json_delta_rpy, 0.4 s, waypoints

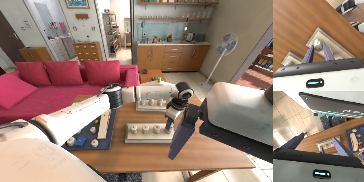R 248 -61 374, 0 0 -100, 1 100 0, 128. L 509 13 100, 0 0 -100, -96 28 0, 37. Base. Camera 146 41 594, 69 38 -61, 48 -88 0

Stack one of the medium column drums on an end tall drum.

{"right": {"position": {"x": -0.1, "y": 0.2, "z": -0.1}}, "left": {"position": {"x": -0.2, "y": 0.0, "z": 0.2}, "rotation": {"roll": -0.1, "pitch": 0.0, "yaw": 0.0}, "grip": 0.39}}
